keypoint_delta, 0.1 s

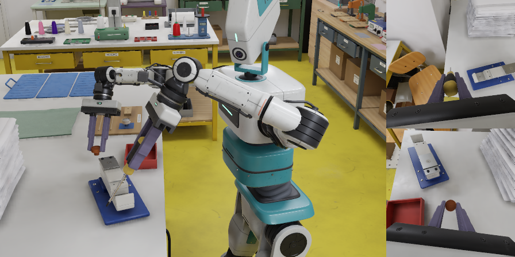R -340 725 1539, -10 84 -53, -98 0 19, 33. L -153 548 1087, -53 84 -14, -26 0 97, 29. Base. Camera 791, -1 39 92, 100 1 0

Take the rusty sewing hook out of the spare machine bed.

R500528501488500502512500498 L500500500505499482495499519 B500500500
